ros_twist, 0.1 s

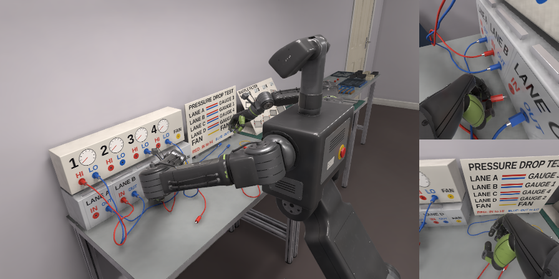R 475 -207 189, 12 57 -81, 94 -33 -9, 4, tips 17 33 107, 18 61 108, 6 43 74, -10 40 66, -22 39 59. L 586 200 17, 47 -27 -84, 0 -95 31, 0, tips 17 -38 106, 20 -54 108, 7 -45 62, -10 -43 56, -22 -42 51. Base. Camera -299 785 738, 62 -66 -42, -75 -66 -6

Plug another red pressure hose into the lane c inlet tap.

right_twist: {linear: {x: 0.000, y: 0.000, z: 0.000}, angular: {x: 0.00, y: 0.00, z: 0.00}}
right_gripper: {position: 0.004}
right_thumb: {thumb_x: 0.000, thumb_y: 0.000, thumb_z: 0.000}
right_index: {index_x: 0.000, index_y: 0.000, index_z: 0.000}
right_middle: {middle_x: 0.000, middle_y: 0.000, middle_z: 0.000}
right_ring: {ring_x: 0.000, ring_y: 0.000, ring_z: 0.000}
right_little: {little_x: 0.000, little_y: 0.000, little_z: 0.000}
left_twist: {linear: {x: 0.004, y: 0.003, z: -0.003}, angular: {x: -0.01, y: 0.01, z: 0.03}}
left_gripper: {position: 0.000}
left_thumb: {thumb_x: -0.001, thumb_y: 0.025, thumb_z: 0.015}
left_index: {index_x: -0.004, index_y: -0.025, index_z: 0.015}
left_middle: {middle_x: 0.000, middle_y: 0.000, middle_z: 0.000}
left_ring: {ring_x: 0.000, ring_y: 0.000, ring_z: 0.000}
left_little: {little_x: 0.000, little_y: 0.000, little_z: 0.000}
cmd_vel: {linear: {x: 0.000, y: 0.000}, angular: {z: 0.00}}
